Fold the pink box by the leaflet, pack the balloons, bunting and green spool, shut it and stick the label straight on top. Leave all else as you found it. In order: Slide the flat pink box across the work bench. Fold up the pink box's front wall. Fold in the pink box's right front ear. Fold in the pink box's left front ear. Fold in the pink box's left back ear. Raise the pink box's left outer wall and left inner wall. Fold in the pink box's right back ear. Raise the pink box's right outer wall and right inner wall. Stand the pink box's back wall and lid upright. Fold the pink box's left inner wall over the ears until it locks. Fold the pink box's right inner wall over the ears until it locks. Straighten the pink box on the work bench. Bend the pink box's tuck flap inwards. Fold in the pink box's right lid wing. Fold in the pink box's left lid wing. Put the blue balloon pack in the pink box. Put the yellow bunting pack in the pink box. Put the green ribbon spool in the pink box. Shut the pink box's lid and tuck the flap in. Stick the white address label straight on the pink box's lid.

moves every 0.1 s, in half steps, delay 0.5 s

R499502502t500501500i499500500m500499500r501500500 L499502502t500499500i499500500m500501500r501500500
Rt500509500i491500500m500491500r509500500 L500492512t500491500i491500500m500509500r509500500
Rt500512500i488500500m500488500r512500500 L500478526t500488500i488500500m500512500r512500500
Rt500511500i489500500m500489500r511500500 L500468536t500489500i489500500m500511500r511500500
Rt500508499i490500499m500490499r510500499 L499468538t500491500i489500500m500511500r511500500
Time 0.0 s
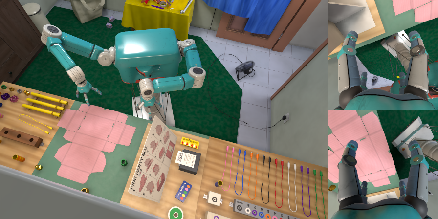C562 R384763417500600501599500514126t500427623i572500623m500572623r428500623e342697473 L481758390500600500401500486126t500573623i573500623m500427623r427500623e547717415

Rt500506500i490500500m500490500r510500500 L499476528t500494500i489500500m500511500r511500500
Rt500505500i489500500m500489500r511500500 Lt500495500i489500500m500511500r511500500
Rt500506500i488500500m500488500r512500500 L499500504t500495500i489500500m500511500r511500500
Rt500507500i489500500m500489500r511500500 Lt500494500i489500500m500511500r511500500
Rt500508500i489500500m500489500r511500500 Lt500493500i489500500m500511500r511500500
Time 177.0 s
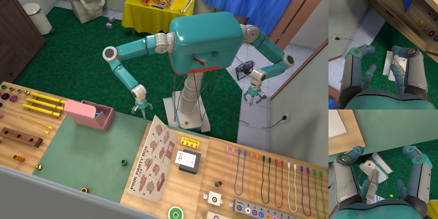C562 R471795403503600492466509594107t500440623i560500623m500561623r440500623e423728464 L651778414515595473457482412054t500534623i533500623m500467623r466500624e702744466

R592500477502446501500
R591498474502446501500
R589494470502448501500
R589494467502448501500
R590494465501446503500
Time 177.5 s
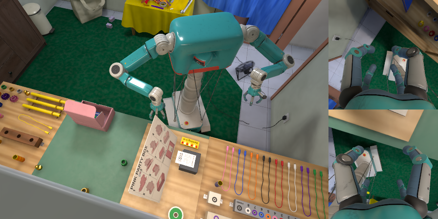C562 R497796401504600494425507565107t500440623i560500623m500561623r440500623e432743446 L651778414515595473457482412054t500534623i533500623m500467623r466500624e702744466

R584492459501448503500
R576490450502452501500
R566490436502454501500e574488446
R559488421500456500500
R547488406500460500500
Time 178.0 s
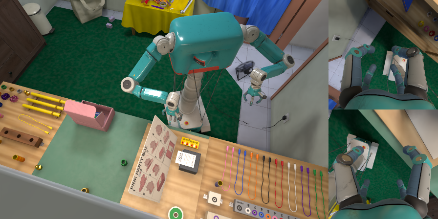C562 R521794393503600498402504520107t500440623i560500623m500561623r440500623e450751425 L651778413516595473457482412054t500534623i533500623m500467623r466500624e702744466

R536486394500464500500
R530492395500468500500
R525502404499472502500
R516530436499482502500
R507554471500492500500
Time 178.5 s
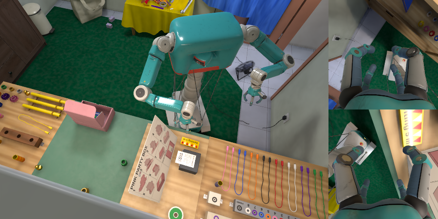C562 R540791376502600500403501476107t500440623i560500623m500561623r440500623e472748408 L651778413515595473457482412054t500534623i533500623m500467623r466500624e702744466

R499548494
R497522501
hold
hold
hold
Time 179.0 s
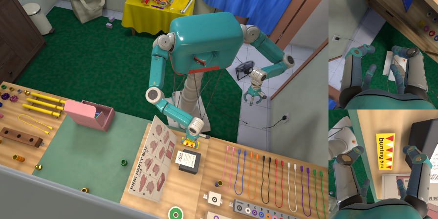C562 R547793352500600501411500454107t500440623i560500623m500561623r440500623e490739399 L651778413515595473457482412054t500534623i533500623m500467623r466500624e702744466

hold
R499500502
R498498503
hold
hold
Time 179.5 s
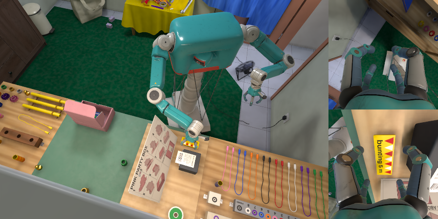C562 R547797352500600500411500454107t500440623i560500623m500561623r440500623e492741399 L651778413515595473457482412054t500534623i533500623m500467623r466500624e702744466

hold
R500522500
R500540500
R499544502e511522509
R500536500e509520508
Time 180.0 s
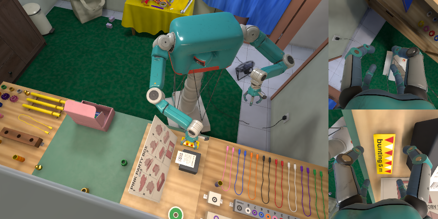C562 R547797352500600500411500454107t500440623i560500623m500561623r440500623e491741399 L651778413515595473457482412054t500534623i533500623m500467623r466500624e702744466

R500532500
R499526502
R499516502
hold
hold
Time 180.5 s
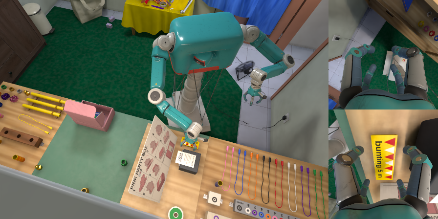C562 R547804352500600501411501454107t500440623i560500623m500561623r440500623e493744400 L651778413515595473457482412054t500534623i533500623m500467623r466500624e702744466

Rt500505500i495500500m500495500r504500500
Rt500513500i487500500m500487500r512500500
Rm500487500
Ri488500500m500487500r512500500
Rt500504500i488500500m500487500r512500500
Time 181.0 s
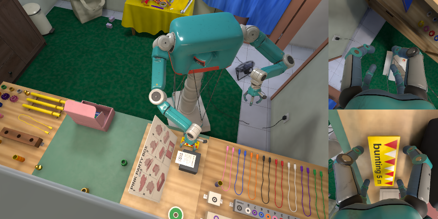C562 R547808351500600500411501454107t500440623i560500623m500561623r440500623e494747401 L651778413515595473457482412054t500534623i533500623m500467623r466500624e702744466

Rt500503500i488500500m500489500r512500500
Rt500504500i495500500m500495500r505500500
Rt500507500i501500500m500501500r499500500
Rt500499500i496500499m500495499r505500499
Rt500502500i489500499m500489499r512500499
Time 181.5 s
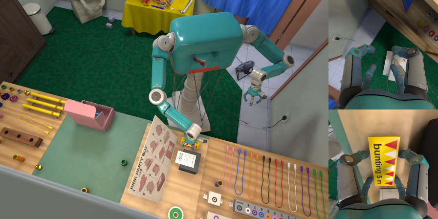C562 R547808351500600500411501454081t500452623i547500623m500547623r452500623e494747401 L651778413515595473457482412054t500534623i533500623m500467623r466500624e702744466

Rt500505499i483500497m500482497r517500497
Rt500508499r517500497
Ri487500497m500485497
Rr516500497
hold
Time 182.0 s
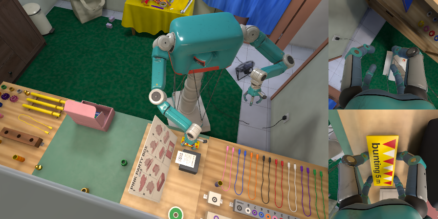C562 R547808351500600500411501454073t500455623i541500623m500542623r457500623e494747401 L651778413515595473457482412054t500534623i533500623m500467623r466500624e702744466

hold
hold
hold
hold
hold
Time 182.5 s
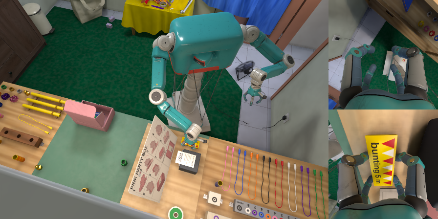C562 R547808351500600500411501454071t500455623i538500623m500540623r458500623e494747401 L651778413515595473457482412054t500534623i533500623m500467623r466500624e702744466

R501480503
R501460506
R498450518
R495452537500502500500m499486497
R487462571500506500500m499486497
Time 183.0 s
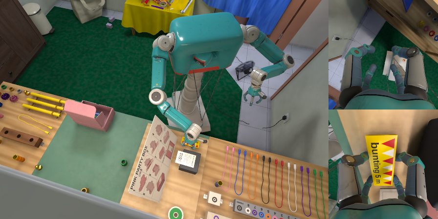C562 R547808351500600500411501454071t500455623i538500623m500540623r458500623e494747401 L651778413515595473457482412054t500534623i533500623m500467623r466500624e702744466

R483478599500510500500m498486497
R476486609500514500500m498486497e434526535
R471490603500518500500m498486497e439526539
R461494589498526499500m498486497e439520539
R452498574498532499500m498486497e435516541
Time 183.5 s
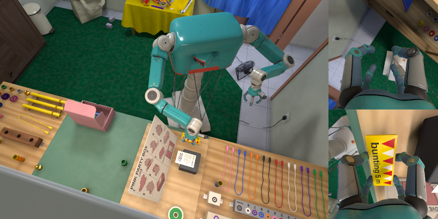C562 R546798357500600500411500455071t500455623i538500623m500540623r458500623e489744401 L651778413515595474457482412054t500534623i533500623m500467623r466500624e702744466

R439502556501540498500m498486497
R430504545501548498500m498486497
R423506538499552497500m498486497
R419506533499554497500m498486497
R418506530499554497500m497486497
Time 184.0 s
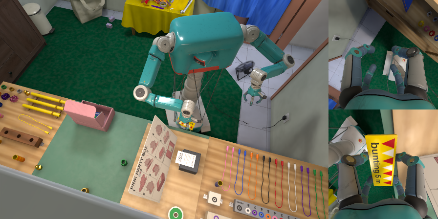C562 R537795384501600499404501472071t500455623i538500623m500540623r458500623e471749409 L651778414515595474457482412054t500534623i533500623m500467623r466500624e702744466

R419506528498554499500m497486497
R419506526498554499500m497486497
R418504523499554497500m497486497
R417502520499554497500m497486497
R415500516498554499500m497486497
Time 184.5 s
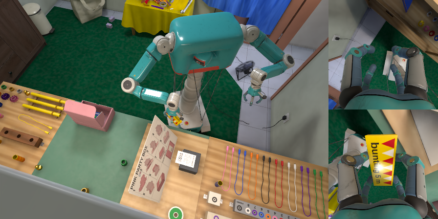C562 R517796394504600498402504518071t500455623i538500623m500540623r458500623e451750424 L651778414515595473457482412054t500534623i533500623m500467623r466500624e702744466

R417498510498554499500m497486497e457460565
R416496507498554499500m497486497
R416496505498554499500m497486497
R414494503498554496500i488499498m497486497
R412492502498554496500m497486497
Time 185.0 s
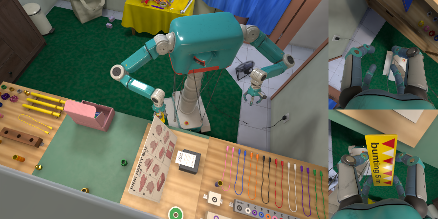C562 R495796400505600495423507564071t500455623i538500623m500540623r458500623e434743442 L651778414515595474457482412054t500534623i533500623m500467623r466500624e702744466

R414490503498554499500i488499498m497486497r516499497
R416488505498554499500m497486497r516499497
R416486507499554497500m497486497r516499497
R417484510499554497500m497486497r516499497
R419482511498556499500m497486497r516499497
